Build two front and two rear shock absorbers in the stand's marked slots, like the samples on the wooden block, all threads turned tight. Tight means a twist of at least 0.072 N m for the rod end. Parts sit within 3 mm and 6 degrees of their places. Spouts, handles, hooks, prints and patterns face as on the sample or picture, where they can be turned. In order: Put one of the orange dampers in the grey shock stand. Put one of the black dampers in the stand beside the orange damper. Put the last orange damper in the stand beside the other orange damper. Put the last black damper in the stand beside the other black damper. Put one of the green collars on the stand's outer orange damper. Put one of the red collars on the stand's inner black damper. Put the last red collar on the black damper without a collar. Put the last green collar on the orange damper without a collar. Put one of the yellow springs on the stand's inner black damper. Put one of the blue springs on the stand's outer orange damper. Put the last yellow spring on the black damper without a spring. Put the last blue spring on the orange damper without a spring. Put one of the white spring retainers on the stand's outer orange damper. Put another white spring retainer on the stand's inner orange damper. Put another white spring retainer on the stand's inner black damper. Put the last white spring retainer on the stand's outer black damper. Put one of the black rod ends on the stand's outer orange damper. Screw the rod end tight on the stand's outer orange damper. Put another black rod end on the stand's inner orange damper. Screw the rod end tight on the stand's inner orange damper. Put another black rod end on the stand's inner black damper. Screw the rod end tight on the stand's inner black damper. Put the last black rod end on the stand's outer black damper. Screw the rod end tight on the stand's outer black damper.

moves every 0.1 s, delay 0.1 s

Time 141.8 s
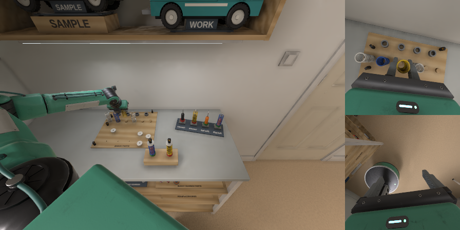C541 R638633252500600500586500449110e645582159 L419637419499587550600500503028e366562321 E531541

L539471498500501500500
L554481498500503500500
L563487497501503500500
L566488496501503500500e529498535
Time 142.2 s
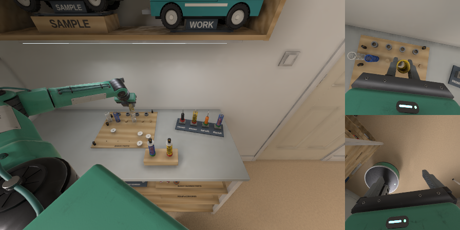C541 R638633252500600499586500449110e645582159 L439628419500587550600500500028e372563329 E531541

L567487496500503500500e534496536
L568486497500504500500e538496536
L568488496500503500500e541498535
L567487496500503499500e544497534
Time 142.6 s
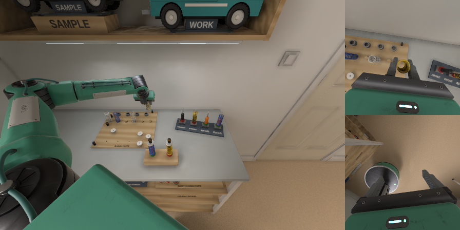C541 R638633252500600499586500449110e645582159 L468623418502586550600500495028e387561343 E531541

L567487496500503499500
L567487496500503500500
L566487496500503500500
L562488497500503500500
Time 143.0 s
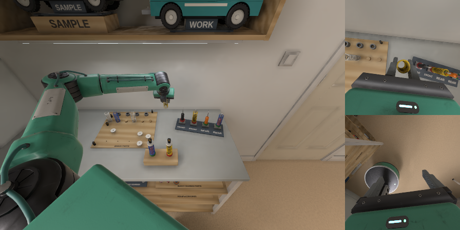C541 R638633252500600499586500449110e645582159 L496618416504587550600500491028e407560355 E531541

L552490497501503500500e546494517
L542492497501502499500
L529497498500502499500
L517505498
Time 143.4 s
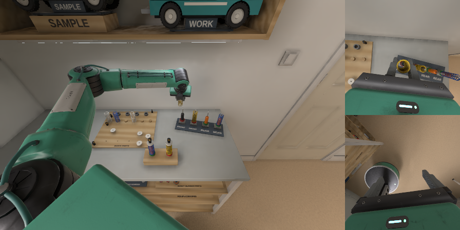C541 R638633251500600500586500449110e644581159 L515615415506587550599500488028e422558361 E531541

L506516499
L501523499
L499520500
L499514500
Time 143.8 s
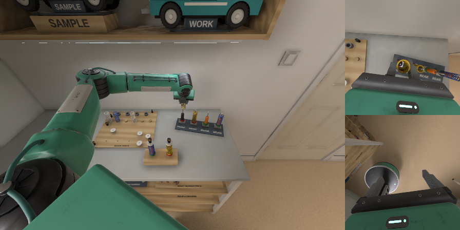C541 R638633251500600500586500449110e644581159 L517623415507587549599500487028e425562361 E531541

L499507499
L499503499
L499500499
hold
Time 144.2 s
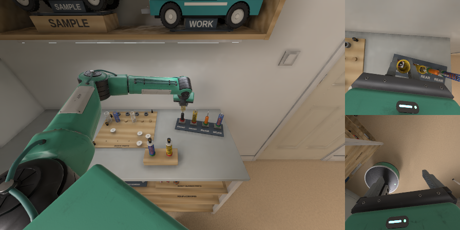C541 R638633251500600500586500449110e644581159 L517625415507587550599500487028e425563361 E531541

hold
hold
hold
L498499499
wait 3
L499507500
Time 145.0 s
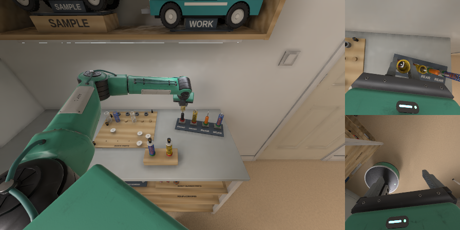C541 R638633251500600500586500449110e644581159 L517625415507587550599500487028e425563361 E531541

L499514500
L499520499
L499521499
L499523499
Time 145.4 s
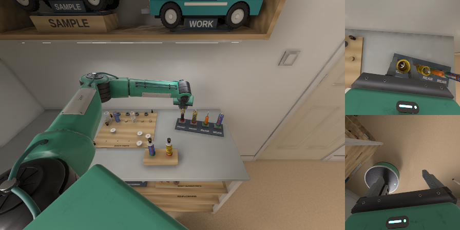C541 R638633251500600500586500449110e644581159 L517633415507587550599500487028e425566361 E531541

L499523499
L499521499
L498519499
L499513500e506502501
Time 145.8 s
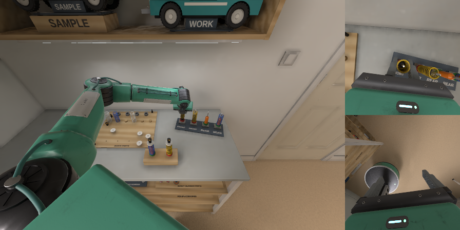C541 R638633251500600500586500449110e644581159 L517642415506587550599500487028e427571361 E531541

L499508499e505500501
Le502502500
hold
hold
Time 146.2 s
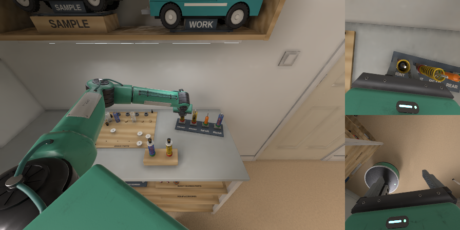C541 R638633251500600500586500449110e644582159 L517645415507587550599500487028e427571361 E531541

hold
hold
L500499500500500500514
hold
hold
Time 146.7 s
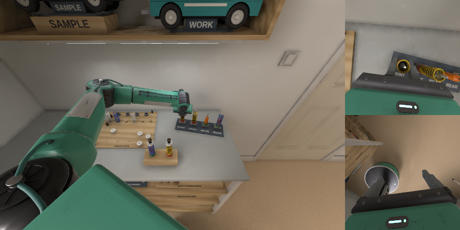C541 R638633251500600500586500449110e644582159 L517645416507587550599500487042e427571361 E531541

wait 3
L498493496
L497485491
L496473484
L493465480
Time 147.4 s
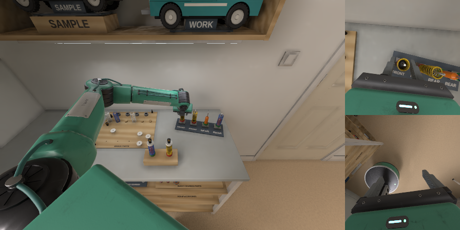C541 R638633251500600500586500449110e644582159 L516641413507587550599500487042e425569361 E531541

L485464481500499500500
L474470485
L459482494500498500500
L447493501e458492484
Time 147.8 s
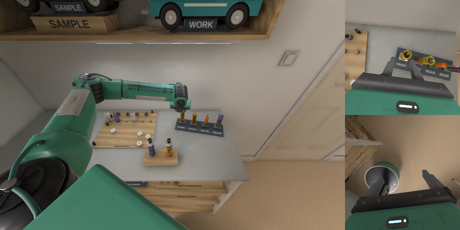C541 R638633251500600500586500449110e644582159 L508627406506586550599500488042e413564358 E531541

L439501506500498500500
L436503507500497500500
L434505508500497500500
L436505508500498500500
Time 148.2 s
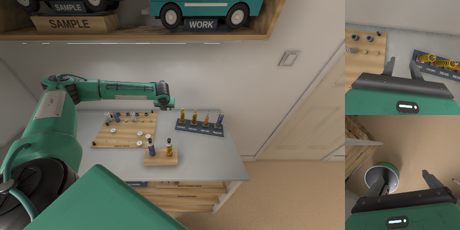C541 R638633252500600500586500449110e645582159 L483628409504586550600500492042e393563347 E531541

L435505509500497501500
L435504508500497501500
L435504508500497500500
L434505508500497500500
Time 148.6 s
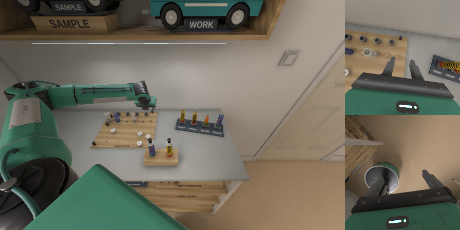C541 R638633252500600500586500449110e645582159 L456630412502587550600500496042e376563334 E531541

L435505508
L435505508500498500500
L436504508500497500500
L439503508500497500500
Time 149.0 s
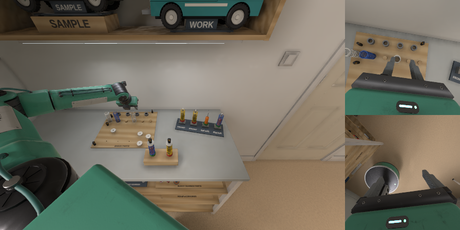C541 R638633252500600500586500449110e645582159 L429633416501587550600500499042e366562321 E531541

L446503507500498500500
L454503506500498500500
L466504504
L476506502
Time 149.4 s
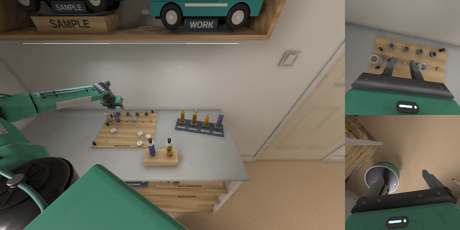C541 R638633252500600500586500449110e645582159 L407635419499587550600499502042e362561314 E531541

L488508500501499501500
L496508499
L500505499500500500500
L500502499
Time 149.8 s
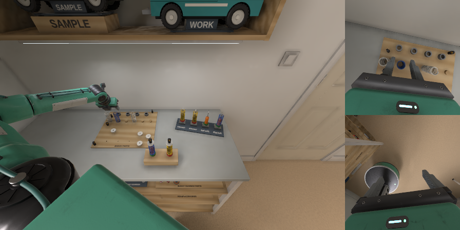C541 R638633252500600499586500449110e645582159 L402638420498586550600500503042e362561314 E531541

hold
hold
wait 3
L501499499
hold
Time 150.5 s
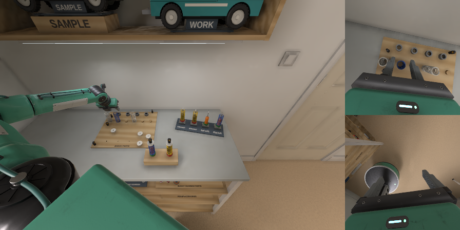C541 R638633252500600499586500449110e645582159 L402639420499587550600500503042e362561314 E531541

hold
hold
L500506498
L500514498
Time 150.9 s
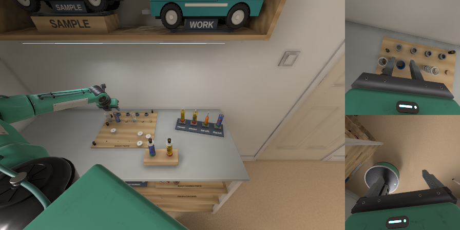C541 R638633252500600500586500449110e645582159 L403640420499587550600500503042e362561314 E531541

L500523498
L500529499
L500527499
L500520499
